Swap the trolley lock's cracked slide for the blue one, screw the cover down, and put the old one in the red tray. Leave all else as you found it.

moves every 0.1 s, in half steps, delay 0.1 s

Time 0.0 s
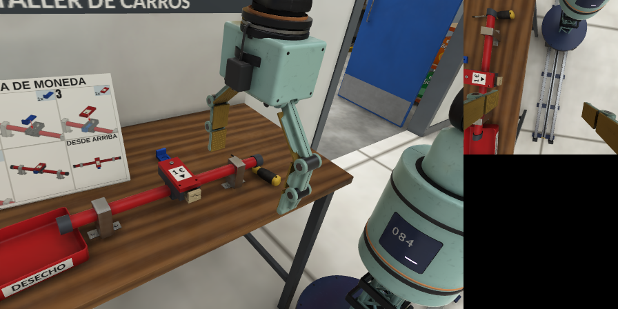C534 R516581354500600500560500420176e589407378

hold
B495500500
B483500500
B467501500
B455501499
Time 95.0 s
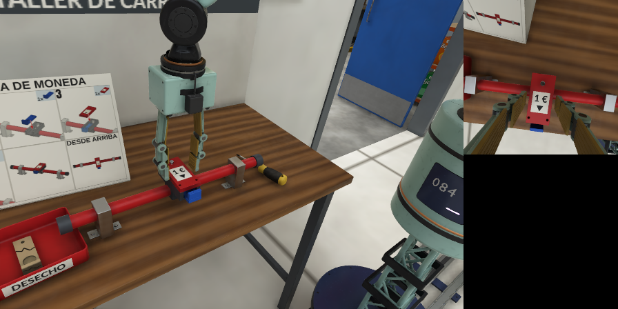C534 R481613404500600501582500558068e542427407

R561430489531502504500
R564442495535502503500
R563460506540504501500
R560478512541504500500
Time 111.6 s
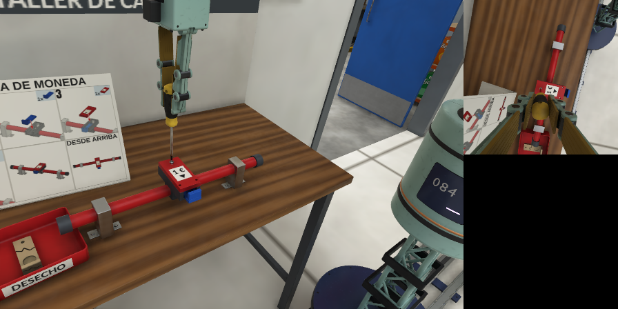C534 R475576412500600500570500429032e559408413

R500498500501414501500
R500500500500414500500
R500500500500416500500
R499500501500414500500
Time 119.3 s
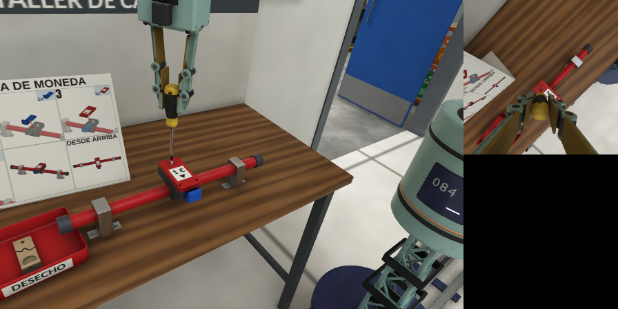C534 R475576413500600500597500476032e559408413

R500500500500414500500
R500500500500420500500
R500498500500450500500
R500498500500480500500
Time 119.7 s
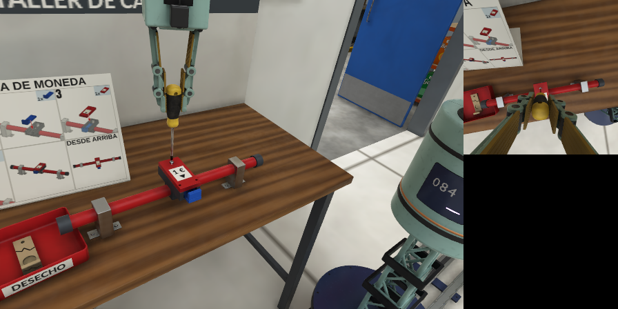C534 R475576413500600500593500536032e559408413

R500500500
hold
hold
R500502500
R500504500
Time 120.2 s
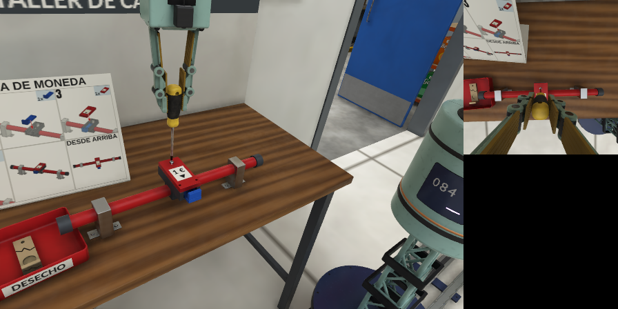C534 R475576413500600500590500544032e559408413

R499510499
R501512499500504500500
R500510500500534500500
R500508500500566500500
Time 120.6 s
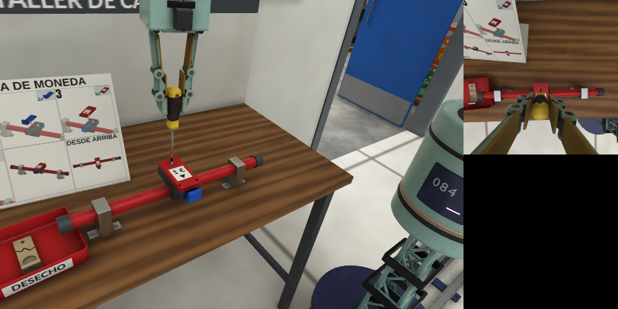C534 R475577412500600500590500543032e558409413

R500508500500584500500
R500508500500586500500
R500508500500586500500
R500508500500586500500
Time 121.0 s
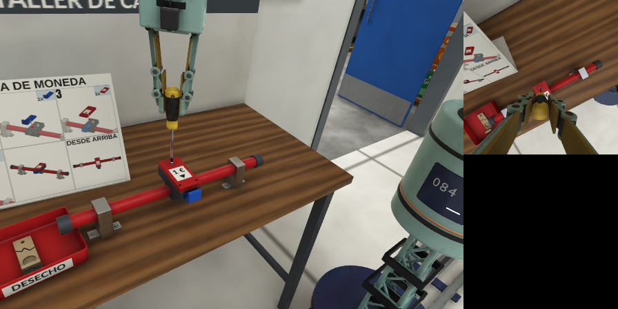C534 R475578412500600500600500491032e558409413

R500508500500588500500
R501508501501588501500
R501508501500588500500
R500508500500586500500
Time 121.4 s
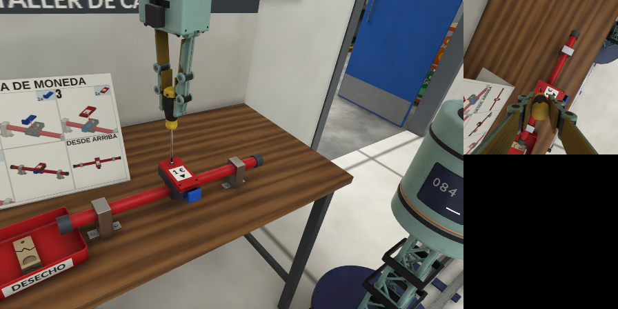C534 R475578412500600500576500435032e558409413

R500508500500586500500
R500508500501588501500
R500508500500588500500
R500508500500588500500
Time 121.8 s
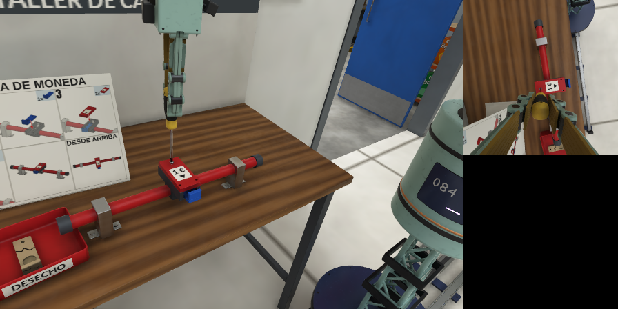C534 R475578412500600500524500403032e558409413

R500508500500586500500
R500508500500586500500
R501508501500586500500
R501508501500588500500
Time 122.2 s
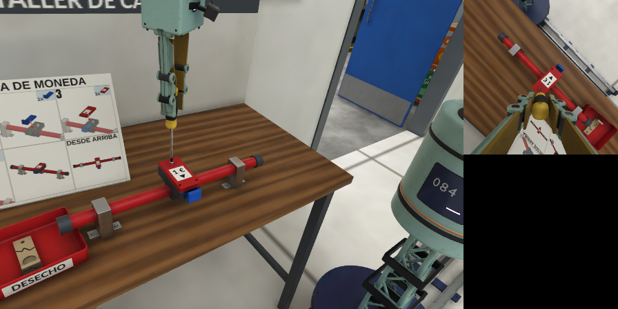C534 R475578412500600500463500407032e558409413

R500508500500588500500
R500508500500588500500
R500508500500588500500
R501508499500588500500
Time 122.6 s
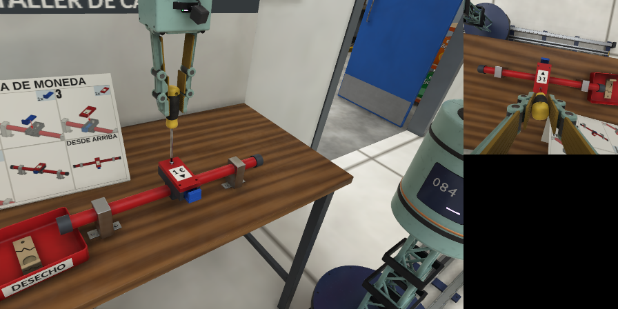C534 R475578412500600500416500446032e558409413

R500508500500586500500
R500508500500586500500
R500508500500588500500
R500508500499588501500
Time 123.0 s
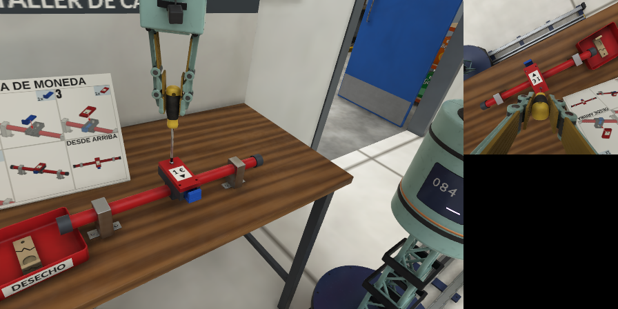C534 R475578412500600500400500505032e558409413

R500508500499588501500
R500508500499586501500
R500508500500586500500
R500508500500586500500
